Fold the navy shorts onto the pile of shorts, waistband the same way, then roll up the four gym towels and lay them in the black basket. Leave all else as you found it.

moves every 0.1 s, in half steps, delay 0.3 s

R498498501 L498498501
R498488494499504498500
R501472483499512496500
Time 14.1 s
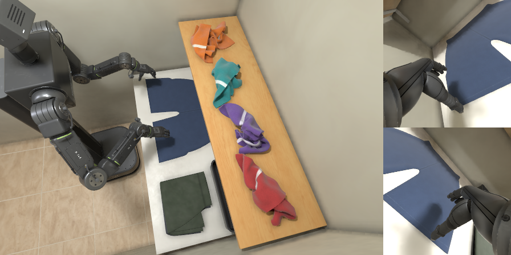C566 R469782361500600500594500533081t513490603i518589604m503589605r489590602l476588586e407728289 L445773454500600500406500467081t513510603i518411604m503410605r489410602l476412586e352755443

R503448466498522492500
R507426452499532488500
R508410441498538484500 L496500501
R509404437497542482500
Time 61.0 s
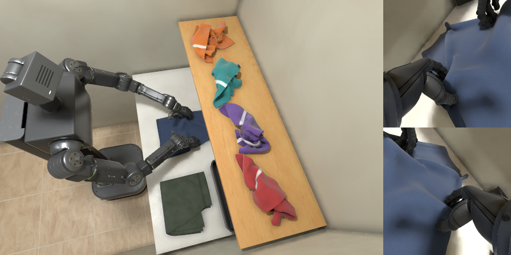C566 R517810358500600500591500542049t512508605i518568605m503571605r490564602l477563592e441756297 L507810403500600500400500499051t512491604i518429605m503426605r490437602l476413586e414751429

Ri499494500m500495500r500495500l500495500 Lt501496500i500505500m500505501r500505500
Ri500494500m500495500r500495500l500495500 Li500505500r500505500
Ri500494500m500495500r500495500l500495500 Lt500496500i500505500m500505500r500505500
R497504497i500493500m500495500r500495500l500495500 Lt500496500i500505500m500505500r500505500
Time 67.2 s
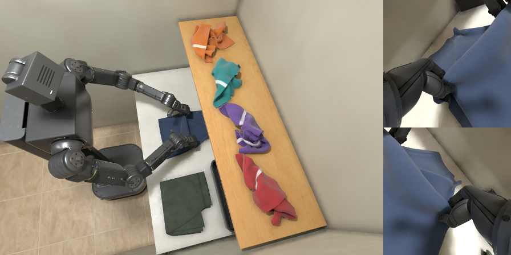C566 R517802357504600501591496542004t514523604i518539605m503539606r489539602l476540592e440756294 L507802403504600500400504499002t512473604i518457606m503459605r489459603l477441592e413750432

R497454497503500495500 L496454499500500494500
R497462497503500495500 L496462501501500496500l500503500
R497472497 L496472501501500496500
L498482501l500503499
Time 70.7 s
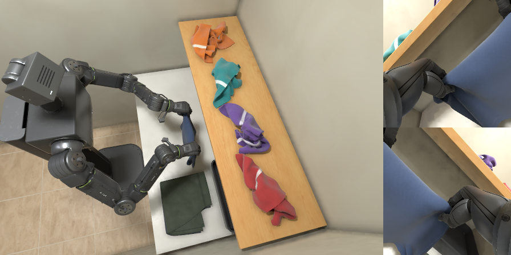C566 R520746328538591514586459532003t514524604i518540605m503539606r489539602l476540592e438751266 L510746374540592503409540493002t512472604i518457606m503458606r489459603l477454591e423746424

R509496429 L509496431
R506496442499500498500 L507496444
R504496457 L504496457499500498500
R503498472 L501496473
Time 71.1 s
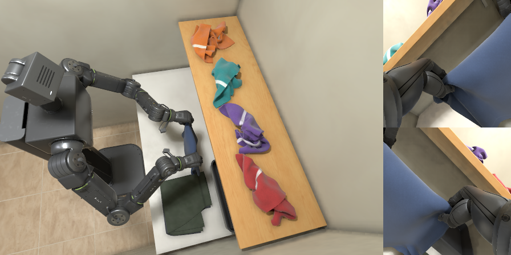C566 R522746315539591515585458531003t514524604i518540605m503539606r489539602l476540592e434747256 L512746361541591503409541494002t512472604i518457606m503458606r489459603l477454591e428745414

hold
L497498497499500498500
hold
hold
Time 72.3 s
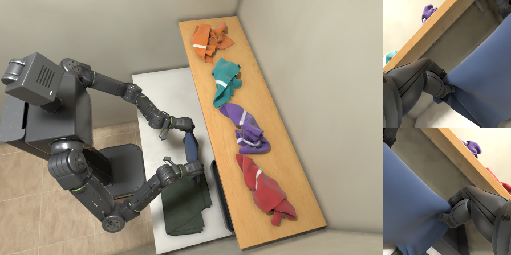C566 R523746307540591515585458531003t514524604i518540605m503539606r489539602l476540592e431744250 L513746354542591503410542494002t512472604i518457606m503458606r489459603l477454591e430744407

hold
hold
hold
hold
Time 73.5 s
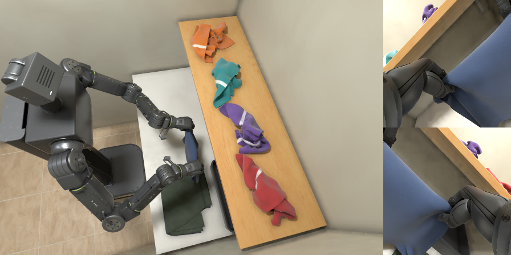C566 R523746307540591515585458531003t514524604i518540605m503539606r489539602l476540592e431745250 L513746354542591503410542494002t512472604i518457606m503458606r489459603l477454591e430744408

hold
Re500512515
Re495536541
Re491556569
Re489566593
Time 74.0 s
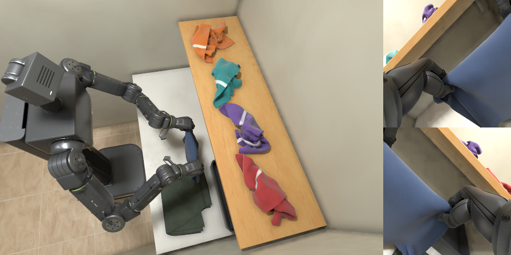C566 R523746307540591515585458531003t514524604i518540605m503539606r489539602l476540592e431745250 L513746354542591503410542494002t512472604i518457606m503458606r489459603l477454591e430744408

Re488564605
R496498501e491558615
Re493544600
hold
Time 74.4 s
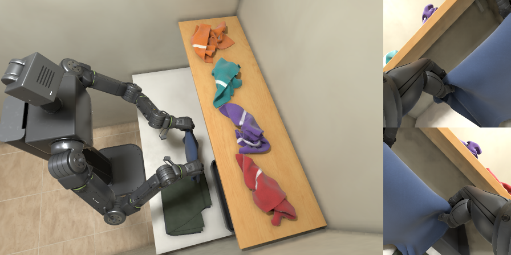C566 R523746307540591515585458531003t514524604i518540605m503539606r489539602l476540592e430752259 L513746354542591503410542494002t512472604i518457606m503458606r489459603l477454591e430744408

hold
hold
hold
hold
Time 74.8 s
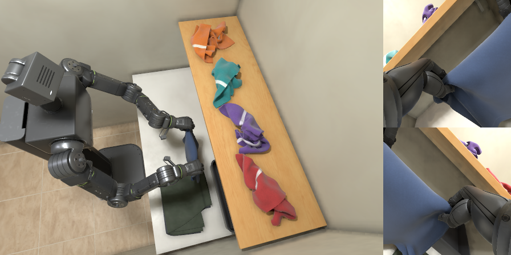C566 R523746308540591515585458531003t514524604i518540605m503539606r489539602l476540592e429759274 L513746354542591503410542494002t512472604i518457606m503458606r489459603l477454591e430744408

hold
B500499500
B499492500
B498481500
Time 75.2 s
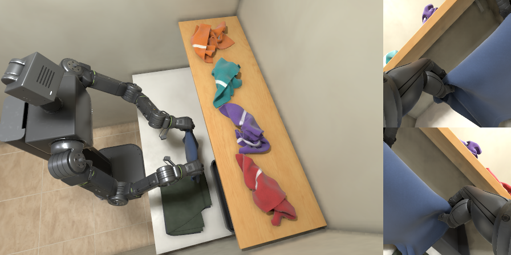C566 R523746307540591515585458531003t514524604i518540605m503539606r489539602l476540592e429760275 L513746354542591503410542494002t512472604i518457606m503458606r489459603l477454591e430744407

B496468500
B495458499
B494449499
B493444499
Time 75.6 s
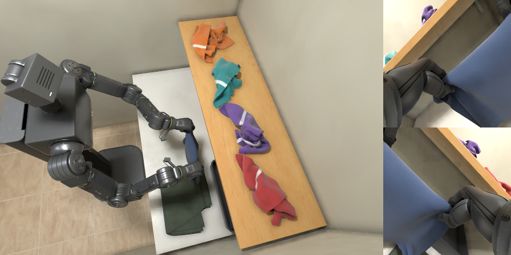C566 R523746304540591514585458531003t514524604i518540605m503539606r489539602l476540592e429760272 L513746351542591503410542494002t512472604i518457606m503458606r489459603l477454591e431744404

B493441500
B493441500
B493443500
B493449499
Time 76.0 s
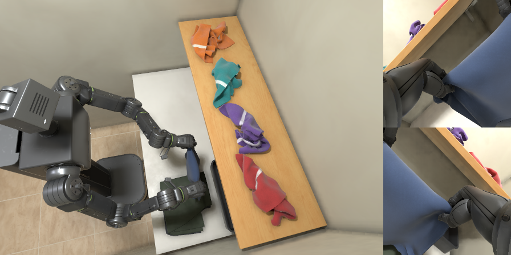C566 R525746281540591515585458531003t514524604i518540605m503539606r489539602l476540592e431760252 L516746327542591503410542494002t512472604i518457606m503458606r489459603l477454591e433744384

B495457499
B496468499
B498480500
hold
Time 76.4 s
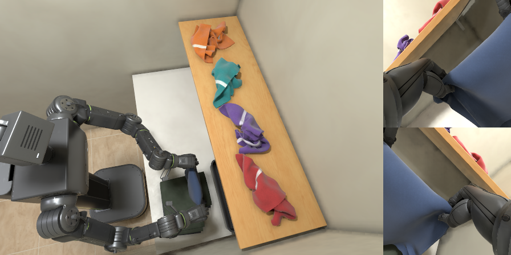C566 R527746257540591515585458531003t514524604i518540605m503539606r489539602l476540592e433760229 L518746304542591503409542494002t512472604i518457606m503458606r489459603l477454591e435744361

hold
hold
hold
hold
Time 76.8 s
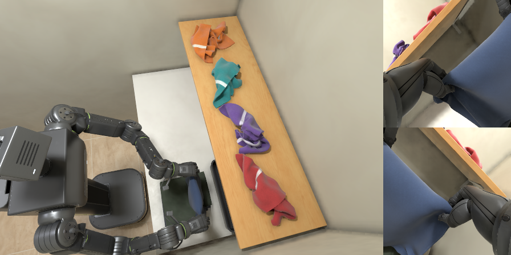C566 R528746251540591515585458531003t514524604i518540605m503539606r489539602l476540592e434760219 L518746297542591503409542494002t512472604i518457606m503458606r489459603l477454591e436745352

hold
hold
hold
hold
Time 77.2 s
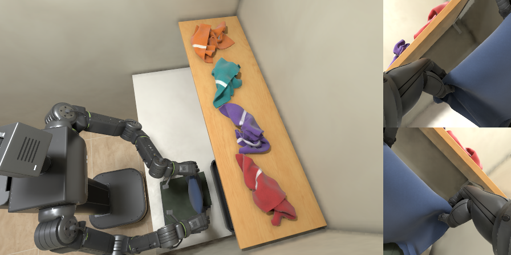C566 R528746251540591515585458531003t514524604i518540605m503539606r489539602l476540592e434760219 L518746297542591503410542494002t512472604i518457606m503458606r489459603l477454591e436744351

hold
hold
hold
hold
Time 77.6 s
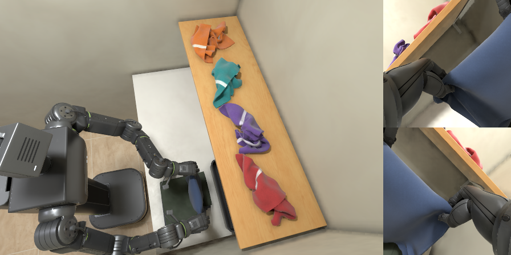C566 R528746251540591515585458531003t514524604i518540605m503539606r489539602l476540592e434760219 L518746298542591503410542494002t512472604i518457606m503458606r489459603l477454591e436744351

hold
hold
hold
hold
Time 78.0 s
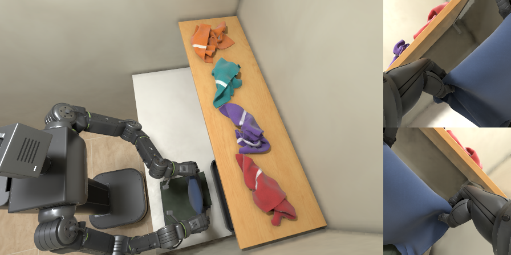C566 R528746251540591515585458531003t514524604i518540605m503539606r489539602l476540592e434760219 L518746297542591503410542494002t512472604i518457606m503458606r489459603l477454591e436744351

hold
hold
hold
hold
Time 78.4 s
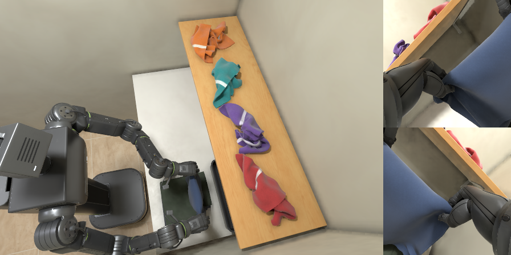C566 R528746251540591515585458531003t514524604i518540605m503539606r489539602l476540592e434760219 L518746297542591503410542494002t512472604i518457606m503458606r489459603l477454591e436744351

hold
hold
R507498502 L505498503
R515498502 L515498502
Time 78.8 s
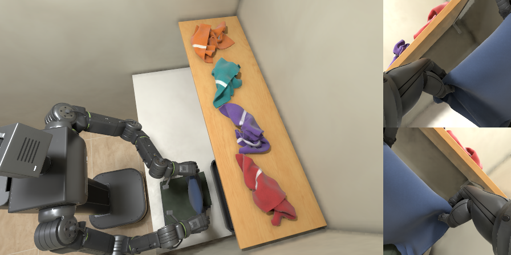C566 R528746251540591515585458531003t514524604i518540605m503539606r489539602l476540592e434760219 L518746297542591503410542494002t512472604i518457606m503458606r489459603l477454591e436744351

R530498504 L528500504
R538500504 L538502504
R545504504 L543506506499498498500
R545508506 L543508506
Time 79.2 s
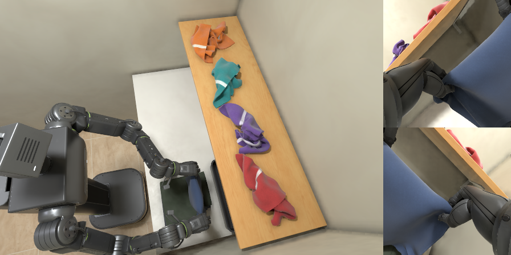C566 R530746251540591515585458531003t514524604i518540605m503539606r489539602l476540592e434759219 L520746297542591503409542494002t512472604i518457606m503458606r489459603l477454591e436744351

R535518505499498498500 L531520506
R522526504 L518532503
R509536502 L507542502
R501542502 L501546502
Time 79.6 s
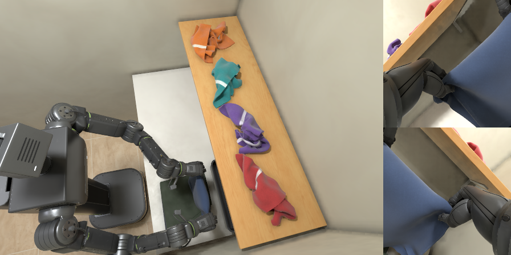C566 R537747252539591515585458531003t514524604i518541605m503539606r489539602l476540592e439757221 L527747298542591503410542494002t512472604i518457606m503458606r489459603l477454591e438742349

R498548501 L499548502
R496550501 L497548503500498500500
R496550501 L494548502
R492550500 L492548500e490512501
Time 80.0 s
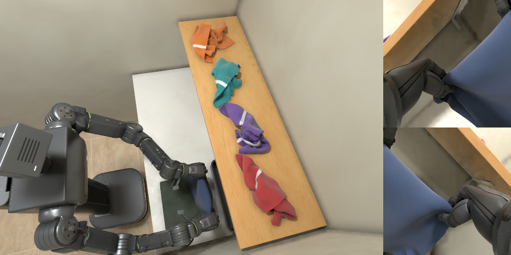C566 R539753252540591515585458532003t514524604i518540605m503539606r489539602l476540592e439758221 L529754298542590503410543493002t512472604i518457606m503458606r489459603l477454591e438743348

R485546498 L485546498
R478544496 L479544498
R471540494 L470540496
R465536493 L465536493
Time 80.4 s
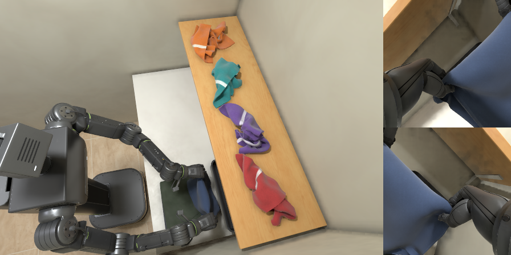C566 R539762252540591515585457532003t514524604i518541605m503539606r489539602l476540592e436760221 L529762298542591504410542493002t512472604i518457606m503458606r489459603l477454591e435745347

R460532493 L460532493
R459530493 L459530493
R460526493 L461526494
R463522494 L463520494
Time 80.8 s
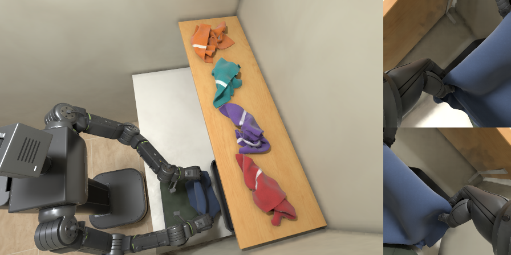C566 R535769251540590515585457532003t514524604i518541605m503539606r489539602l476540592e430762220 L524769297542591504410543493002t512472604i518457606m503458606r489459603l477454591e432749348

R469516494 L470516496
R476510496 L476510496
R485506498 L485506498
hold
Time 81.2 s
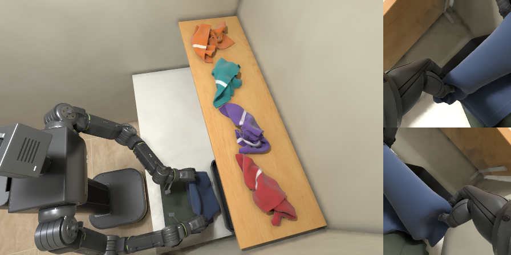C566 R529773249540590515585457532003t514524604i518541605m503539606r489539602l476540592e423764219 L519773296542591504410543493002t512472604i518457606m503458606r489459603l477454591e428752349

hold
hold
R496498501
hold
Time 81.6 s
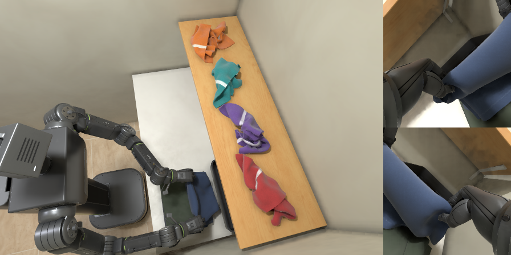C566 R527774249540590515585457532003t514524604i518541605m503539606r489539602l476540592e420765218 L517774295542591504410542493002t512472604i518457606m503458606r489459603l477454591e426754349

R501492502 L501492502
R507482502 L507482504
R518468505 L517468508
R527454509e543488513 L527456509
R534444511e552484516 L534446511
R536438510e556482515 L536440510
R536436510 L537438512
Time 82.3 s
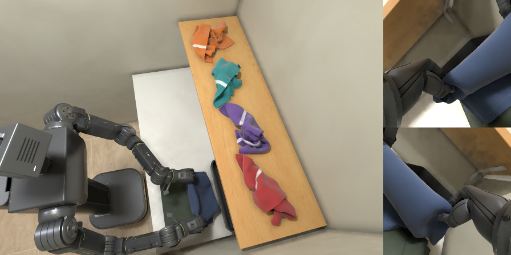C566 R528773249540591515585458532003t514524604i518541605m503539606r489539602l476540592e422764218 L518772295542591504410542493002t512472604i518457606m503458606r489459603l477454591e427753349

R536436510 L537436512e538464502
R536436510 L537436512e537462500
R536436510 L536436510e537460498
R536436510 L534438511
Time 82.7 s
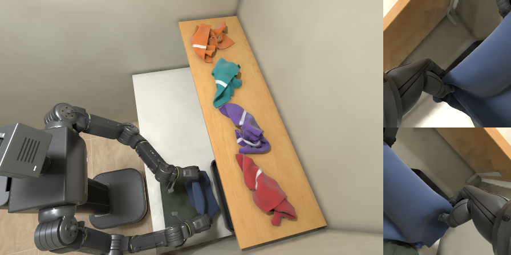C566 R534764251540591515585458532003t514524604i518541605m503539606r489539602l476540592e430762220 L524764297542591504410542492002t512472604i518457606m503458606r489459603l477454591e432748348

R532440510 L530442510
R525450507 L526450509
R518460505 L519460507e521470502
R512472505 L512472505e518474505
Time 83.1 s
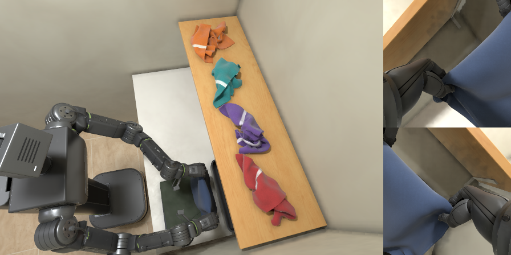C566 R541754252540591515585458532003t514524604i518541605m503539606r489539602l476540592e439758222 L530754298542591504410542493002t512472604i518457606m503458606r489459603l477454591e438742348

hold
hold
hold
Li496526485
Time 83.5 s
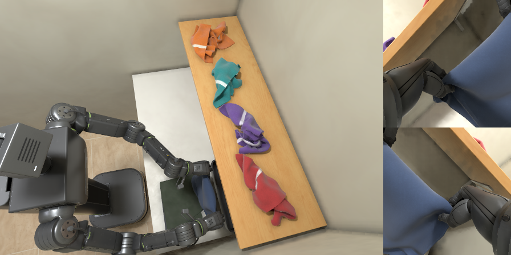C566 R545747253540591515585458532003t514524604i518541605m503539606r489539602l476540592e445754223 L534747299542591504410542493002t512472604i518457606m503458606r489459603l477454591e442738348

hold
hold
hold
hold
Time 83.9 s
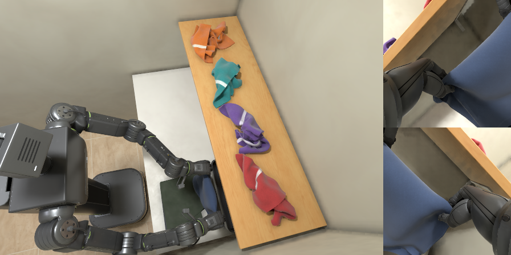C566 R545747253540591515585458532003t514524604i518541605m503539606r489539602l476540592e446754223 L535747299542591504410542493002t512472604i518457606m503458606r489459603l477454591e442737348

hold
hold
hold
hold
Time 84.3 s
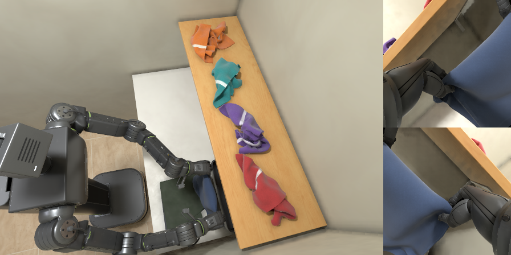C566 R545747253540591515585457532003t514524604i518541605m503539606r489539602l476540592e445754223 L535747299542591504410542493002t512472604i518457606m503458606r489459603l477454591e442737348

hold
hold
hold
hold
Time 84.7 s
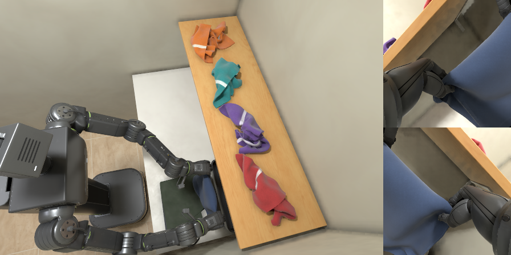C566 R545747253540591515585457532003t514524604i518541605m503539606r489539602l476540592e445754223 L535747299542591504410542493002t512472604i518457606m503458606r489459603l477454591e442737348

hold
hold
hold
hold
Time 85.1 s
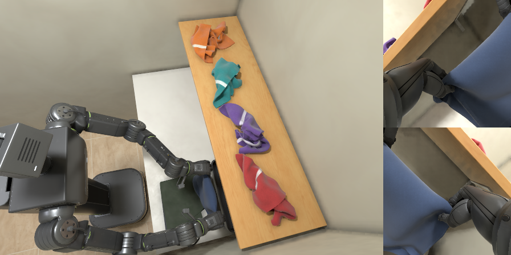C566 R545747253540591515585457532003t514524604i518541605m503539606r489539602l476540592e445754223 L535747299542591504410542493002t512472604i518457606m503458606r489459603l477454591e442737348

hold
hold
hold
R496496501 L494496502
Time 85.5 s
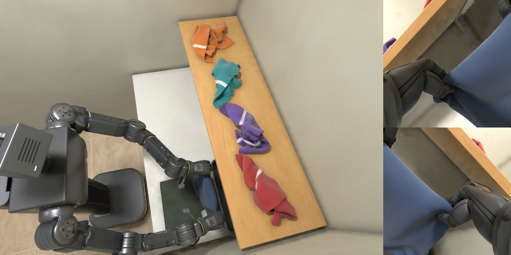C566 R545747253540591515585457532003t514524604i518541605m503539606r489539602l476540592e445754223 L535747299542591504410542493002t512472604i518457606m503458606r489459603l477454591e442737348

R489488499 L490488501499500498500
R485482498501500498500 L484482501
R478476496 L479476498499500496500
R476474496501500496500 L477474498501500496500
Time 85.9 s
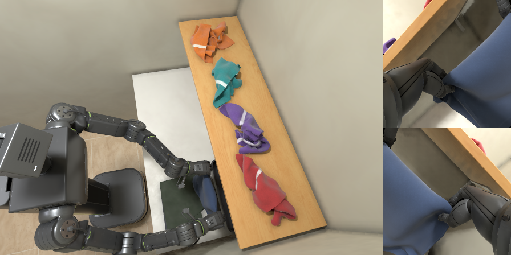C566 R545747253540591515585457532003t514524604i518541605m503539606r489539602l476540592e445754223 L535747299542591504410542493002t512472604i518457606m503458606r489459603l477454591e442737348

R476472496501500496500 L477474498501500496500
R479474498 L479474498501500496500
R483480499501500498500 L483480499
hold
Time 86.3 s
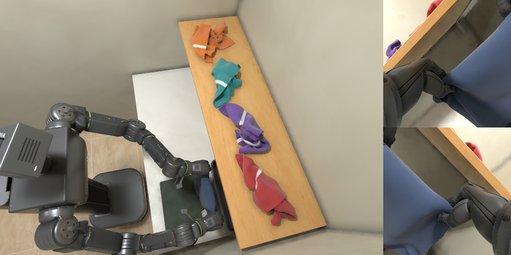C566 R543744252541590515584456531003t514524604i518541605m503539606r489539602l476540592e444754222 L532744299544590503410544493002t512472604i518457606m503458606r489459603l477454591e442737349

hold
hold
hold
hold
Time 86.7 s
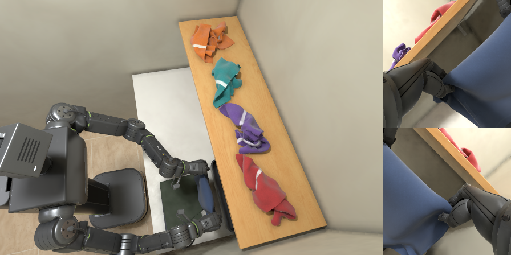C566 R540741252542589516583455531003t514524604i518541605m503539606r489539602l476540592e444755221 L530741298545589504411545493002t512472604i518457606m503458606r489459603l477454591e442738349

hold
hold
hold
hold
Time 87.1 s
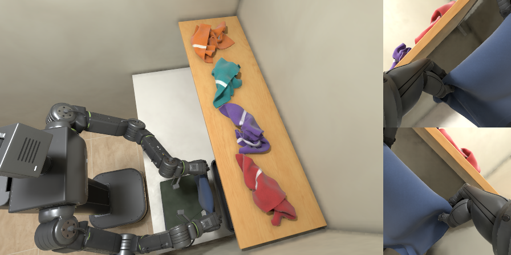C566 R540741252542589516583455531003t514524604i518541605m503539606r489539602l476540592e443755221 L530741298545589504411545493002t512472604i518457606m503458606r489459603l477454591e442738349

hold
hold
hold
hold
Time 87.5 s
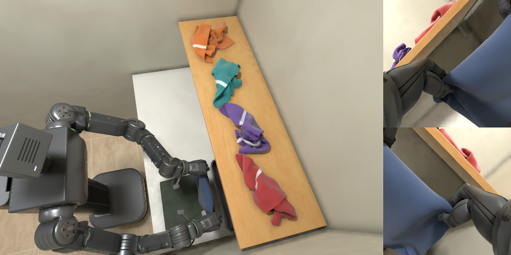C566 R540741252542589516583455531003t514524604i518541605m503539606r489539602l476540592e443755221 L530741298545589504411545493002t512472604i518457606m503458606r489459603l477454591e442738349

R501504502498500501500 L501506502
R503514503499500502500 L503514503499500502500
R503528503497500505500 L501528504499500504500
R496536501497500505500 L496536501500500506500
R483538499 L483538499499500504500
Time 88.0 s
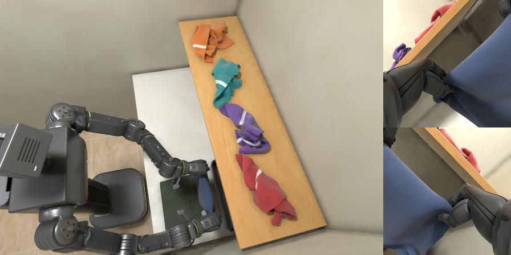C566 R540741252542589516584455531003t514524604i518541605m503539606r489539602l476540592e444755221 L530741298545589504411545493002t512472604i518457606m503458606r489459603l477454591e442738349

R469534494499500502500 L469534494
R458522491 L457524494
R451514489 L450516491
R447508490 L447508490e482518511
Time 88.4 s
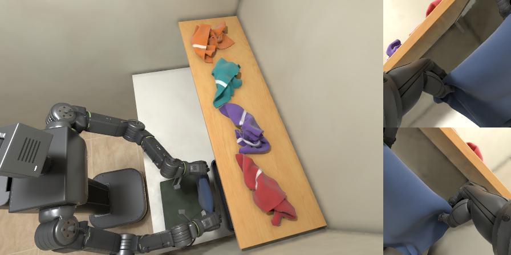C566 R540746252540590515585457532003t514524604i518541605m503539606r489539602l476540592e442756221 L530746298543590504410543493002t512472604i518457606m503458606r489459603l477454591e440739349

R447506490 L447506490
R447504490 L447504490
R447502488 L445504491
R445502489 L445502489e463538481
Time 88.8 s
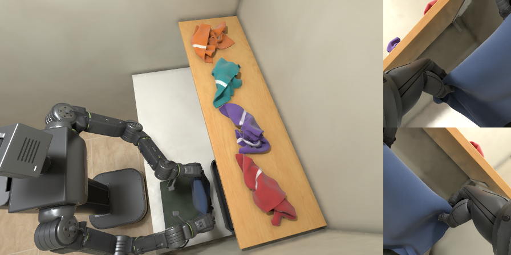C566 R533750250540591515585458532003t514524604i518541605m503539606r489539602l476540592e436759219 L523750297542590503410543493002t512472604i518457606m503458606r489459603l477454591e437744350

R447504490 L447504490e449552460
R456516492 L456516492e447550461
R467526495e463514500 L467526495e458538477
R480534497e468512505 L481536499
